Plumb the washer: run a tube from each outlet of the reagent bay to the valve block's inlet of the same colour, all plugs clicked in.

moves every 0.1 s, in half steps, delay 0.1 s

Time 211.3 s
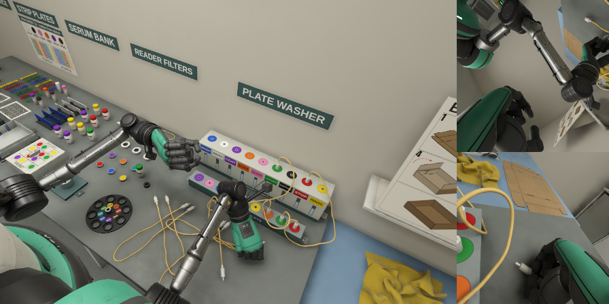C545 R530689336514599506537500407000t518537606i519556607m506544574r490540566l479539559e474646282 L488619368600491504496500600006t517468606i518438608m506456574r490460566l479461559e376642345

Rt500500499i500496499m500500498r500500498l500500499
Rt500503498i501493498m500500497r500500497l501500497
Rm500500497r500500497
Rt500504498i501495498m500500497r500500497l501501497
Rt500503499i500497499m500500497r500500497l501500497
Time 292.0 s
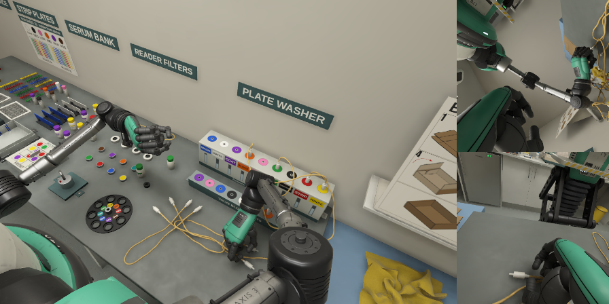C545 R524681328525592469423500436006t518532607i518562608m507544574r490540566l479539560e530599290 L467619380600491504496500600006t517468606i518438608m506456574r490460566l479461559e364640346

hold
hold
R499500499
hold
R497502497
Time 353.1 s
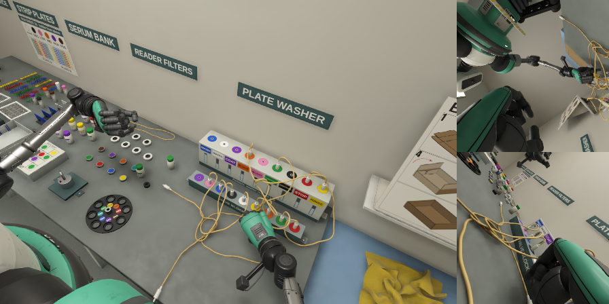C545 R527678352504581558446453570000t521544580i517546624m506544574r490540566l478538559e534618232 L440619396600491504496500600006t517468606i518438608m506456574r490460566l479461559e354635348

R479512541
R476510538
R477510534m500499501
R479506527
R485504516
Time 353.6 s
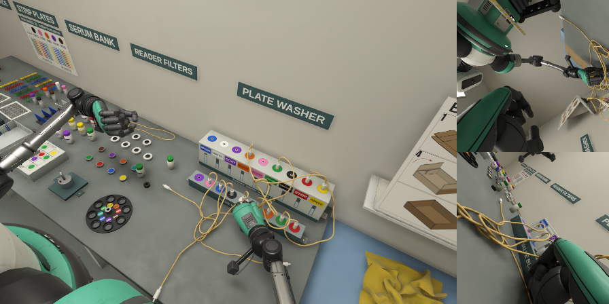C545 R521682363504581558447453570000t521544580i517546624m506543574r490540566l478538559e532623242 L440619396600491504496500600006t517468606i518438608m506456574r490460566l479461559e354635348

R492500506
hold
Rm500501500
hold
R500500503
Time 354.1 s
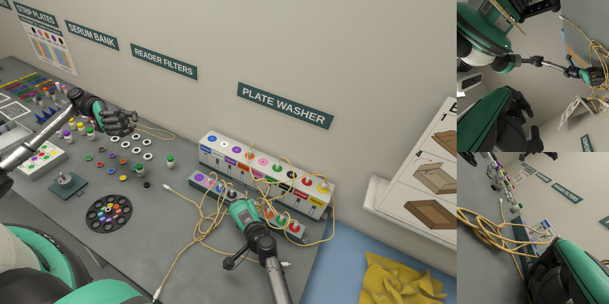C545 R520682364505581558447453570000t521544580i517546624m506543575r490540566l478538559e532623243 L440619396600491504496500600006t517468606i518438608m506456574r490460566l479461559e354635348

R497502506500498500500
R494504509
R496504510
R497502508
R497500506
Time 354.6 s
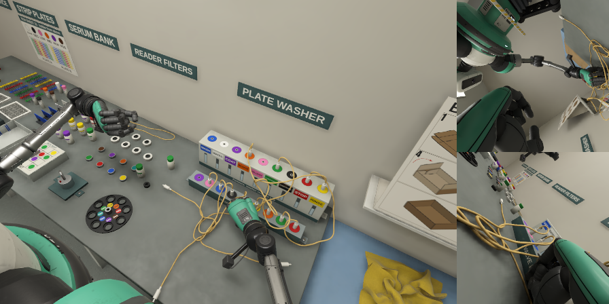C545 R519683366504581558446453570000t521544580i517546624m506544575r490540566l478538559e531624244 L440619396600491504496500600006t517468606i518438608m506456574r490460566l479461559e354635348

Rm500500499
hold
hold
hold
R500502500497500500500r500500501
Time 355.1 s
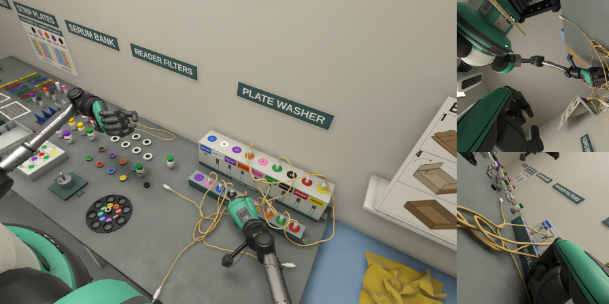C545 R519683366504581558446453570000t521544580i517546624m506544574r490540566l478538559e531624245 L440619396600491504496500600006t517468606i518438608m506456574r490460566l479461559e354635348

R500506500
R501508501m500500501
R500510500
R500510500
R500508500
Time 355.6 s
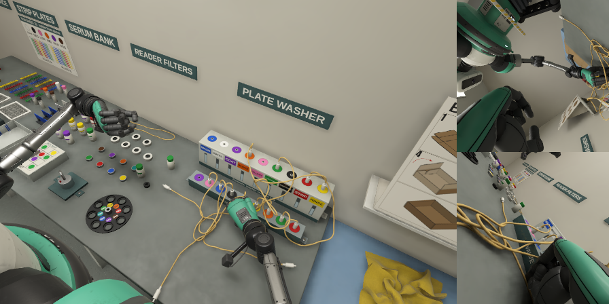C545 R519685366504582557446453570000t521544580i517546624m506544575r490540567l478539559e531625246 L440619396600491504496500600006t517468606i518438608m506456574r490460566l479461559e354635348

R500500500i500502501
Rr500500499
hold
R500500500m500500499
Ri499502501
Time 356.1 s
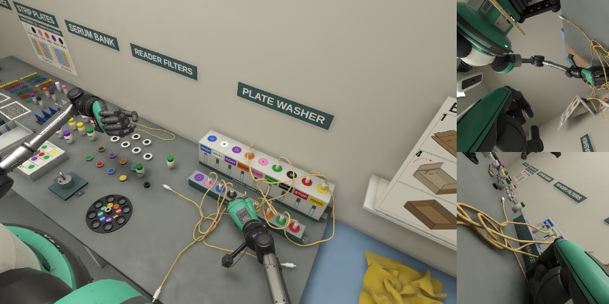C545 R519685366504582557446453570000t521544580i518547624m506544574r490540566l478539559e531625246 L440619396600491504496500600006t517468606i518438608m506456574r490460566l479461559e354635348

hold
hold
R507500496501502499500
R516500490
R524500484m500500501
R530498482
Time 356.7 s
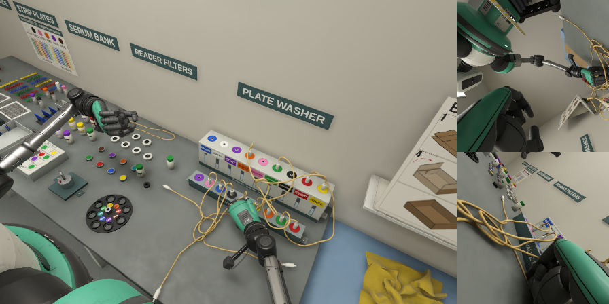C545 R520685365505581558446453570000t521544580i517548625m506544574r490540566l478539559e531625244 L440619396600491504496500600006t517468606i518438608m506456574r490460566l479461559e354635348

R531498480
R530500479
R528500477i500501500
R525500474i500501500
R521500473i500501500
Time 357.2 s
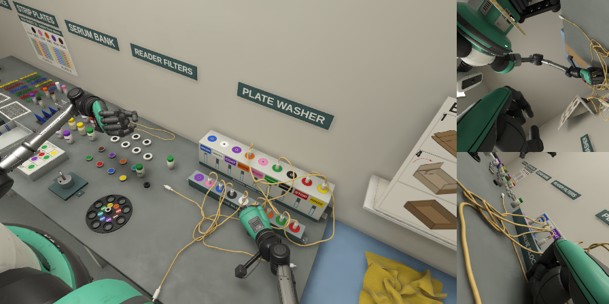C545 R528685359505582558446453570000t521544580i517547624m506544575r490540566l478539559e530625240 L440619396600491504496500600006t517468606i518438608m506456574r490460566l479461559e354635348

R514500472
R503500469
R493500467e500490472
R487500468e498490470
R487500468e497492469
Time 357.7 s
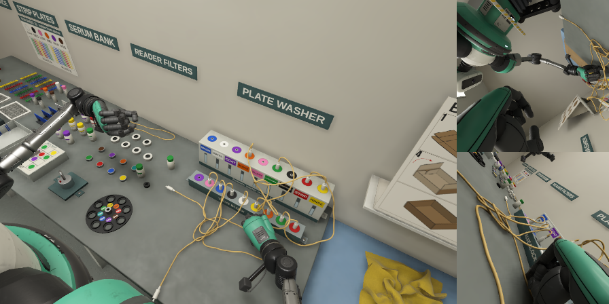C545 R530685351505582558446454570000t521544580i518546624m506544575r490540566l478539559e530623233 L440619396600491504496500600006t517468606i518438608m506456574r490460566l479461559e354635348

R484500468501500501500
R482500470
R483500475i499503501
R486500480
R490500487
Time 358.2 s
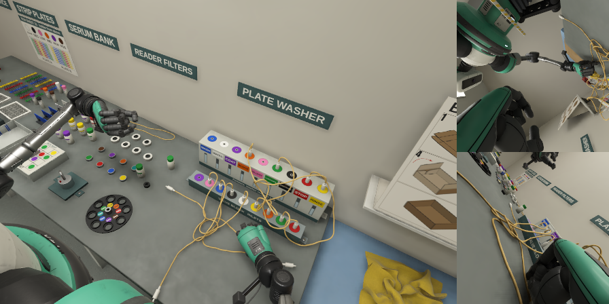C545 R525685344504581558446453570000t521544580i517547624m506544575r490540566l478539559e529622225 L440619396600491504496500600006t517468606i518438608m506456574r490460566l479461559e354635349

hold
Ri500501500
Ri500499500
Ri500501500
Ri500501500
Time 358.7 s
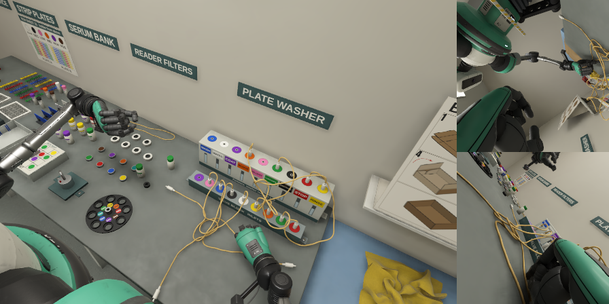C545 R524685343504581558446453570000t521544580i517547624m506544575r490540566l478539559e528621224 L440619396600491504496500600006t517468606i518438608m506456574r490460566l479461559e354635349

hold
R501500501
R503500503
R504498504
R504498507i499503501
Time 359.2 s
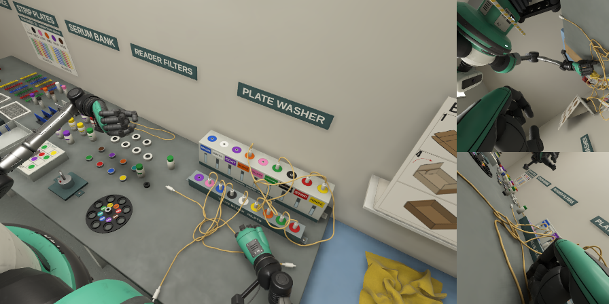C545 R525685343504581558446453570000t521544580i517548624m506544575r490540566l478539559e529622224 L440619396600491504496500600006t517468606i518438608m506456574r490460566l479461559e354635349

R507500510i500500501
R507500513
R509498511499500499500
R506498508
R506498506
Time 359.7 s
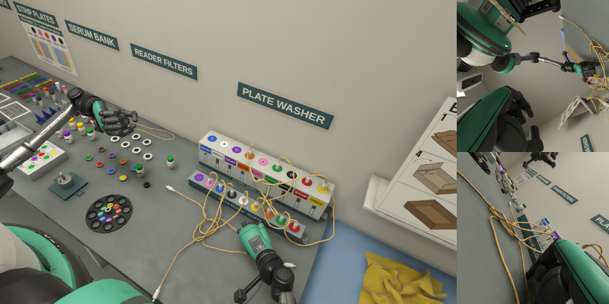C545 R527684346505582558446453570000t521544580i518547624m506544575r490540566l478539559e529622227 L440619396600491504496500600006t517468606i518438608m506456574r490460566l479461559e354635349

R503500503
hold
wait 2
R501496501
R503492503
R504480496
